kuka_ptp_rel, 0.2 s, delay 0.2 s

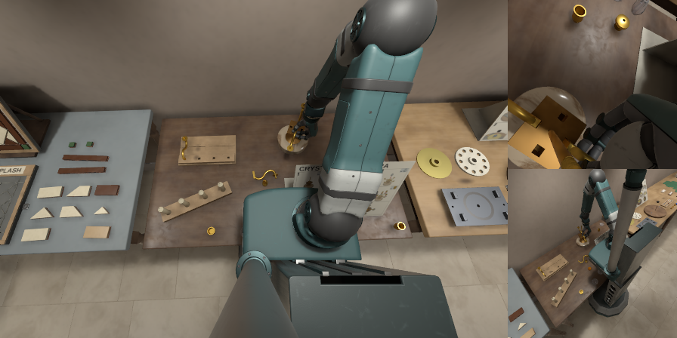R joints 6 36 124 25 110, 456 -12 155, 20 55 -81, -39 -72 -58, 7, tips 14 35 124, 24 57 125, 7 58 125. Torso joints 733. Base. Head 0 69. Camera -4 173 898, 36 0 -93, 0 -100 0

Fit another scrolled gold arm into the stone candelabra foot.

GRIP(0.0)
